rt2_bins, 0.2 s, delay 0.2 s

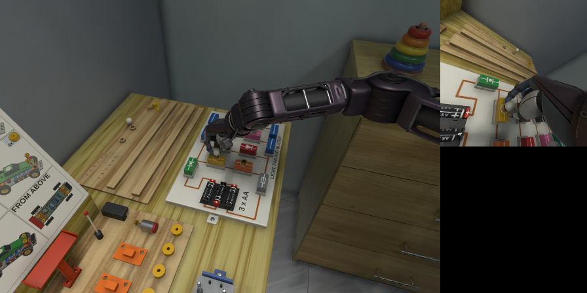R 508 -562 69, 0 0 -100, 52 -85 0, 0, tips 3 32 104, 23 48 105, 6 38 58, -9 35 51, -18 34 46. Base. Camera 626 -81 568, -18 -69 -70, -97 24 2

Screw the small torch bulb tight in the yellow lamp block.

0 128 128 128 128 128 128 255 129 128 126 127 128 128 128 128 128 128 128 128 128 128 128 128 128 128
